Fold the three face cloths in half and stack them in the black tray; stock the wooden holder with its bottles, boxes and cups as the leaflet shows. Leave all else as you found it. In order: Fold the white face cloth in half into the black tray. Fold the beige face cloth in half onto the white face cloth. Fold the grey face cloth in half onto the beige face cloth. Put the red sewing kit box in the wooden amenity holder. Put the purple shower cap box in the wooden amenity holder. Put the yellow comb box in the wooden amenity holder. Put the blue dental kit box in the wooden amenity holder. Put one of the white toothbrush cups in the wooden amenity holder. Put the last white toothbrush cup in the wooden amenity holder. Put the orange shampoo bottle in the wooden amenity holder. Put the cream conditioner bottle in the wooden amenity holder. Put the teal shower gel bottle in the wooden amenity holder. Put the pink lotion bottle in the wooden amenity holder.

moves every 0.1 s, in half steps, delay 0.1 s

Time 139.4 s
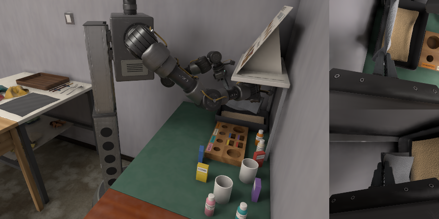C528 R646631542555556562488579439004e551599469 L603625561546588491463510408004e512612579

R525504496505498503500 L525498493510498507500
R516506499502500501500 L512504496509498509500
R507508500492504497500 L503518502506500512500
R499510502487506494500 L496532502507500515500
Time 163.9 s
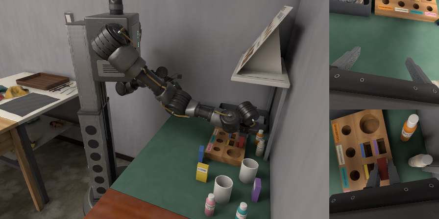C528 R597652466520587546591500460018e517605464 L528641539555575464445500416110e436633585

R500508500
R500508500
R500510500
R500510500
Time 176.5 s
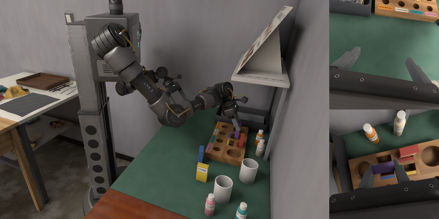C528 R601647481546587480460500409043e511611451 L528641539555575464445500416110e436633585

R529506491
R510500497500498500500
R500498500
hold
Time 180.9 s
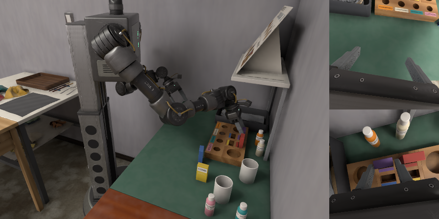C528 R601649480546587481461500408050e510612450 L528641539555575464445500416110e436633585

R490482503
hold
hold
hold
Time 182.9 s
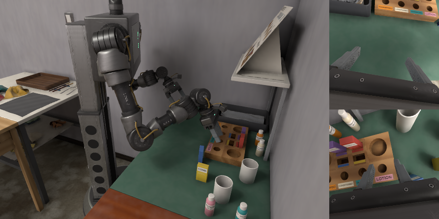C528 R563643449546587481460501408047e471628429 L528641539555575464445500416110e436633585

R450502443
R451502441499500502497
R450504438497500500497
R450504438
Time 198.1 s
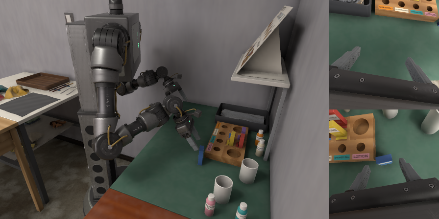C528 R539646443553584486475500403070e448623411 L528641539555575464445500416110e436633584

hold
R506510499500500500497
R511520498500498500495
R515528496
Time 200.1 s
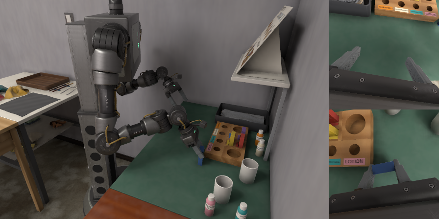C528 R545657441553584488477500403044e443631431 L528641539555575464445500416110e436633584

hold
R501500498500500500495
hold
hold
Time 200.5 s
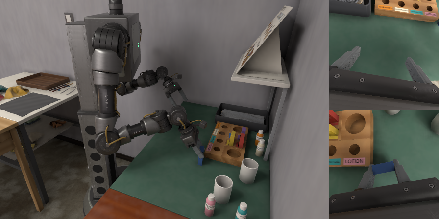C528 R545657441553584488477500403043e444630430 L528641539555575464445500416110e436633584

hold
hold
hold
R500474500
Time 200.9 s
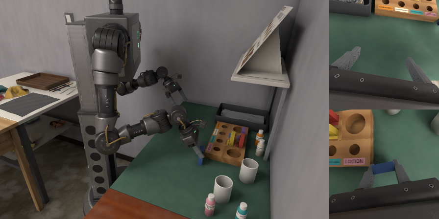C528 R545657441553584488477500403043e444630430 L528641539555575464445500416110e436633584

R500448500e527486451
R501444498e533484445
R502460501500502500500e528488463
R510474510500504500500
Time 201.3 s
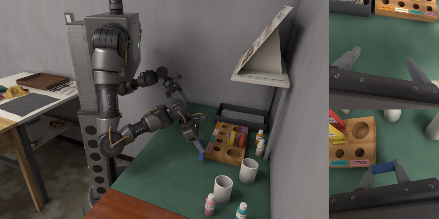C528 R545647441553584487476500403043e449628421 L528641539555575464445500416110e436633584

R522484520500506500500
R535492534500506500500
R545496544500508500500
R549496552502508501500
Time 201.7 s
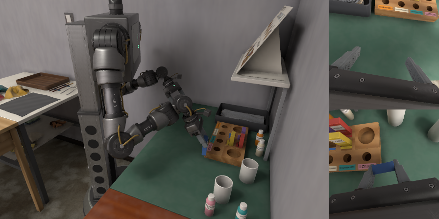C528 R552645447553583484472499404043e462624414 L528641539555575464445500416110e436633584

R550496557502506501500
R546498557502504501500
R544498555500504500500
R542500559
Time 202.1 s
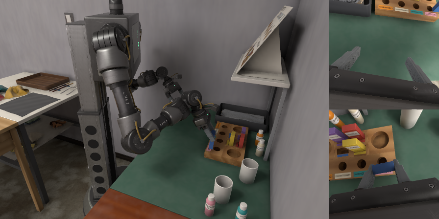C528 R563645460552584481467499406043e478622419 L528641539555575464445500416110e436633585

R542500559501504498500
R541500560
R541500560500504500500
R541500560
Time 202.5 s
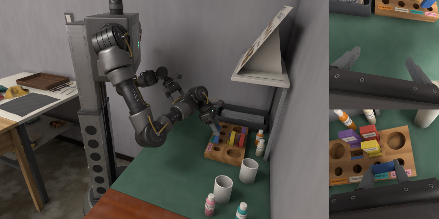C528 R571645472551583480465499406043e491619427 L528641539555575464445500416110e436633585

R540502555500504500500
R537502548
R537500541502504501500
R536500535
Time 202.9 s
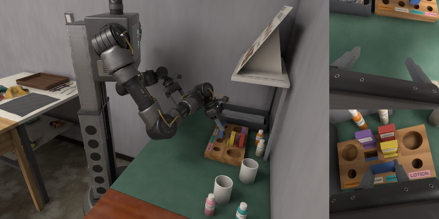C528 R580646481550584479462500407043e500617436 L528641539555575464445500416110e436633585

R535502530501502498500
R536504522500502497500
R534504514
R534506504
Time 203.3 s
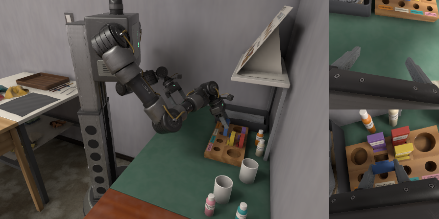C528 R587647486551583478461500408043e505615443 L528641539555575464445500416110e436633585

R535506495
R540506489
R538506488
R526504491
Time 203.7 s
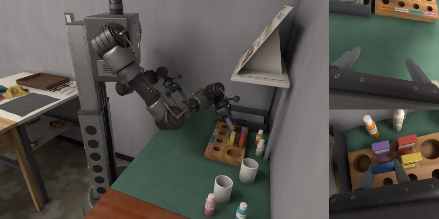C528 R594648484551583478461500408043e507613446 L528641539555575464445500416110e436633584

R508502496500500500500
R500498500
hold
hold
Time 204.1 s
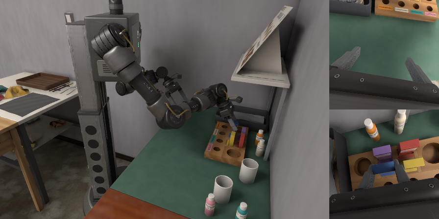C528 R595648483551584478461500408043e508613447 L528641539555575464445500416110e436633584

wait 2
R500502500
R500504500
R500506500500502500500
R500506500
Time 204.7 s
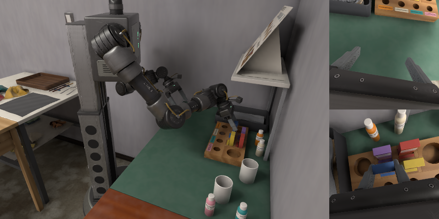C528 R595649483550584478461500408043e508613447 L528641539555575464445500416110e436633584

R502504501
R500506500
R500506500
R500508500
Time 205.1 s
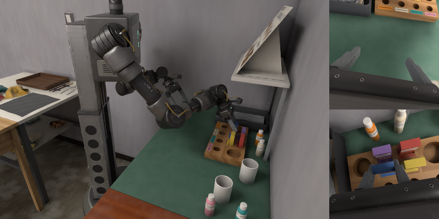C528 R595650483550584478460500408043e508613447 L528641539555575464445500416110e436633584

R500506500
R500508500
R500508500
R500508500
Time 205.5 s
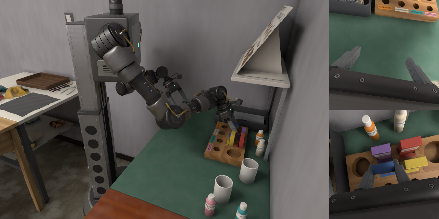C528 R595652483550584478460500408043e507613447 L528641539555575464445500416110e436633584

R500508500
R500510500
R500510500
R500510500
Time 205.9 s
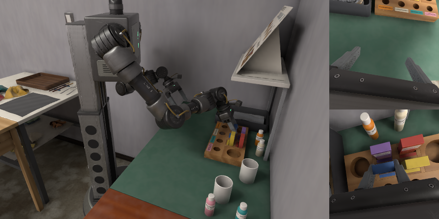C528 R595654483550584478460500408043e507614447 L528641539555575464445500416110e436633584

R500510500
R500510500
hold
R500500500
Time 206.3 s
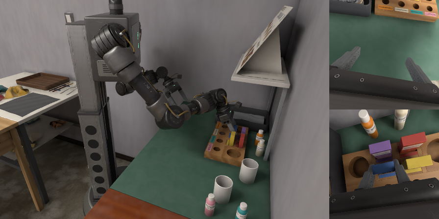C528 R595655483550583478460500408043e507614447 L528641539555575464445500416110e436633584

hold
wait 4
R500500500500500500510
R500500500500500500507
hold
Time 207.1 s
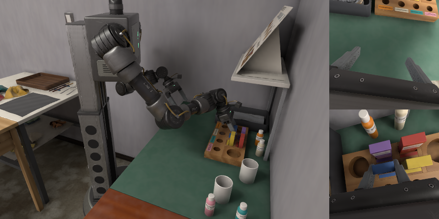C528 R595655483550584478460500408043e507614447 L528641539555575464445500416110e436633584

hold
hold
R496494502
R490486503
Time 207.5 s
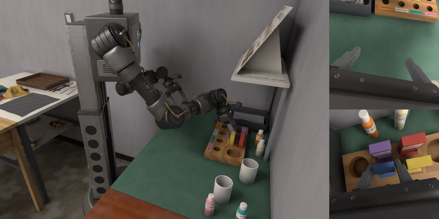C528 R595655484550584478460500408050e507614447 L528641539555575464445500416110e436633584

R487478505
R483472507
R480466508
R477462508
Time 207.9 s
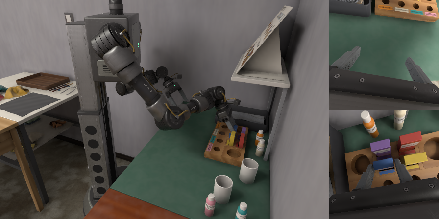C528 R592649485550583478460500408050e507614446 L528641539555575464445500416110e436633584

R483470507
hold
hold
hold
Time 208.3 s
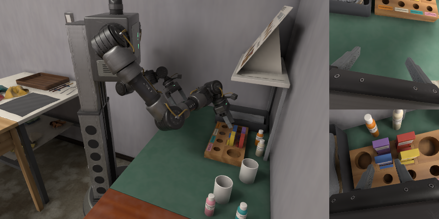C528 R589646486550584478460500408050e507614445 L528641539555575464445500416110e436633584

hold
R480494476502500501503
R460488450502500501507
R451488434500500503500
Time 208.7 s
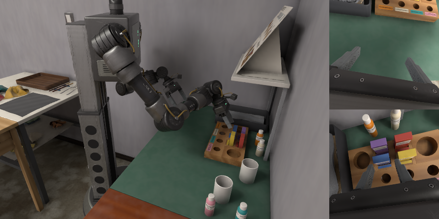C528 R584644480550584479460500408057e503615441 L528641539555575464445500416110e436633584

R452488432500500503506
R457492433
R461496431502502501503
R466498430
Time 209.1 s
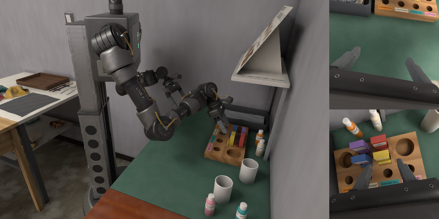C528 R576642466549585480460501408063e493619431 L528641539555575464445500416110e436633584

R468500427499500502504
R470500425499500502500
R468500427499500502503
R468502427
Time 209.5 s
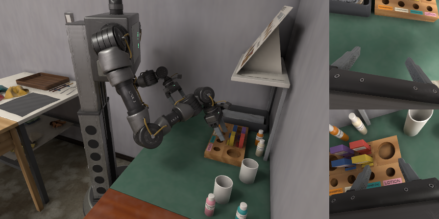C528 R569642450548585480461500408070e482623425 L528641539555575464445500416110e436633584

R470502425500500500503
R470502425
R471500426499502502504
R472500424499502502500
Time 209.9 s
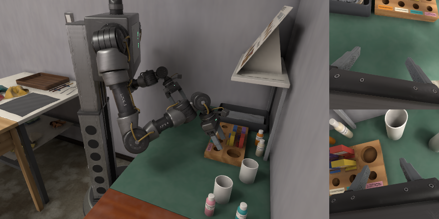C528 R564643437548586480460500408077e470627426 L528641539555575464445500416110e436633584

R474500423499500502503
R475502421
R477502421500502500503
R479502419500502500500
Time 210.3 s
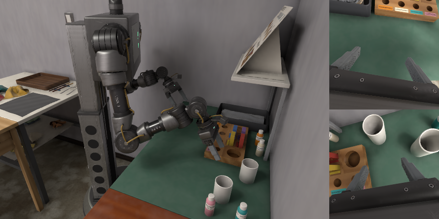C528 R558643419547586480460501408083e464631435 L528641539555575464445500416110e436633584

R479502419499502502504
R480504417499500502500
R484504415499500502503
R485504416
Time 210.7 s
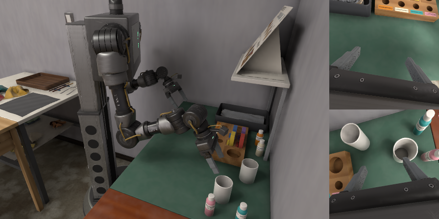C528 R553644402546587481461500408090e467632446 L528641539555575464445500416110e436633584

R487502420
R492502448
hold
hold
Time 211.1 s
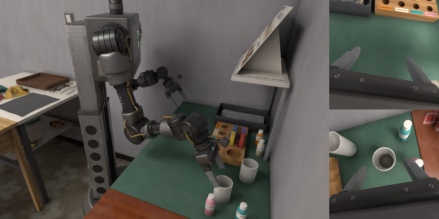C528 R552644393546587480461500408090e473630449 L528641539555575464445500416110e436633584

hold
hold
R507512497502500501497
R511524495502500501495
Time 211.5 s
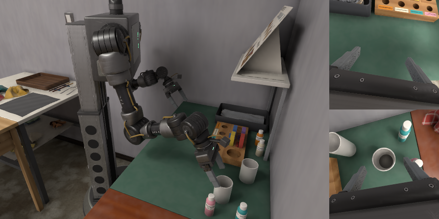C528 R552645393546587480460500408090e473630448 L528641539555575464445500416110e436633584

R513530495
R513530495500500500496
R514530498
R512528496498500499497
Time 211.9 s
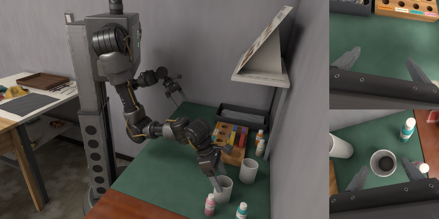C528 R555652392545587481460500408078e476630451 L528641539555575464445500416110e436633584

R512530496
R512528494
R508518496
hold
